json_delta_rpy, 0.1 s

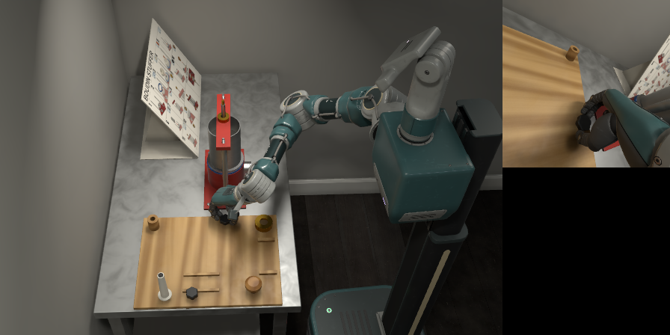R 485 -157 33, 0 1 -100, 80 -60 -1, 32, tips 15 23 124, 24 70 125, 6 69 125, -10 40 66, -21 39 60. Base. Camera 518 886 1428, -7 -66 -75, -99 11 0

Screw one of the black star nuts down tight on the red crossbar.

{"arm": {"grip": 0.26, "thumb": {"thumb_x": 0.1, "thumb_y": 1.6, "thumb_z": 0.0}, "index": {"index_x": 0.0, "index_y": -1.3, "index_z": 0.0}, "middle": {"middle_x": 0.0, "middle_y": -2.0, "middle_z": 0.0}}}
